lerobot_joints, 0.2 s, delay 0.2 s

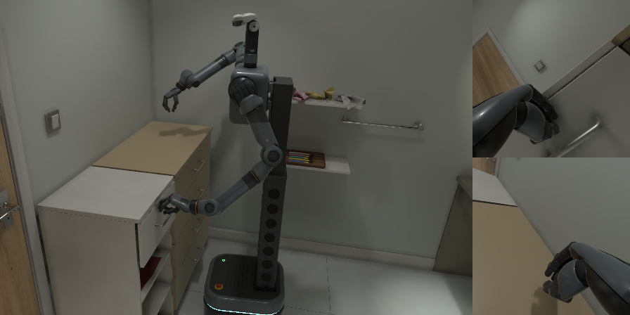R joints 92 105 -117 125 71 -24 29, 522 -350 1132, 0 1 -100, 94 33 1, 8, tips 17 35 123, 25 59 124, 6 59 124, -14 59 120. L joints -34 12 6 82 -21 41 32, 369 389 887, 75 -7 -66, -66 5 -75, 5, tips 17 -36 123, 24 -58 124, 6 -57 125, -13 -40 67. Torso joints 843. Base. Camera -30 1776 1735, 6 -92 -38, -99 -9 5
{"right_j1.pos": 92.2, "right_j2.pos": 105.3, "right_j3.pos": -117.0, "right_j4.pos": 125.2, "right_j5.pos": 71.3, "right_j6.pos": -24.2, "right_j7.pos": 28.7, "right_grip.pos": 8, "right_thumb_x.pos": 16.8, "right_thumb_y.pos": 34.9, "right_thumb_z.pos": 123.3, "right_index_x.pos": 24.6, "right_index_y.pos": 59.0, "right_index_z.pos": 124.2, "right_middle_x.pos": 5.6, "right_middle_y.pos": 59.3, "right_middle_z.pos": 124.3, "right_ring_x.pos": -13.7, "right_ring_y.pos": 59.1, "right_ring_z.pos": 120.5, "left_j1.pos": -34.3, "left_j2.pos": 11.6, "left_j3.pos": 5.6, "left_j4.pos": 82.3, "left_j5.pos": -21.2, "left_j6.pos": 40.9, "left_j7.pos": 31.5, "left_grip.pos": 5, "left_thumb_x.pos": 17.0, "left_thumb_y.pos": -36.1, "left_thumb_z.pos": 123.3, "left_index_x.pos": 24.5, "left_index_y.pos": -57.8, "left_index_z.pos": 124.3, "left_middle_x.pos": 5.6, "left_middle_y.pos": -57.4, "left_middle_z.pos": 125.2, "left_ring_x.pos": -13.1, "left_ring_y.pos": -40.3, "left_ring_z.pos": 66.7, "t1.pos": 842.9, "forward.pos": 0.0, "left.pos": 0.0, "turn_left.pos": 0.0}

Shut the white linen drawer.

{"right_j1.pos": 92.2, "right_j2.pos": 105.1, "right_j3.pos": -117.0, "right_j4.pos": 124.9, "right_j5.pos": 71.5, "right_j6.pos": -24.2, "right_j7.pos": 28.6, "right_grip.pos": 8, "right_thumb_x.pos": 16.9, "right_thumb_y.pos": 34.7, "right_thumb_z.pos": 123.3, "right_index_x.pos": 24.1, "right_index_y.pos": 59.1, "right_index_z.pos": 124.2, "right_middle_x.pos": 5.6, "right_middle_y.pos": 59.4, "right_middle_z.pos": 124.3, "right_ring_x.pos": -14.0, "right_ring_y.pos": 59.1, "right_ring_z.pos": 120.4, "left_j1.pos": -33.1, "left_j2.pos": 11.8, "left_j3.pos": 5.4, "left_j4.pos": 81.8, "left_j5.pos": -21.2, "left_j6.pos": 40.1, "left_j7.pos": 31.6, "left_grip.pos": 9, "left_thumb_x.pos": 16.9, "left_thumb_y.pos": -35.7, "left_thumb_z.pos": 124.0, "left_index_x.pos": 24.4, "left_index_y.pos": -57.9, "left_index_z.pos": 124.4, "left_middle_x.pos": 5.6, "left_middle_y.pos": -63.7, "left_middle_z.pos": 126.5, "left_ring_x.pos": -13.1, "left_ring_y.pos": -40.5, "left_ring_z.pos": 67.3, "t1.pos": 842.9, "forward.pos": 0.0, "left.pos": 0.0, "turn_left.pos": 0.0}
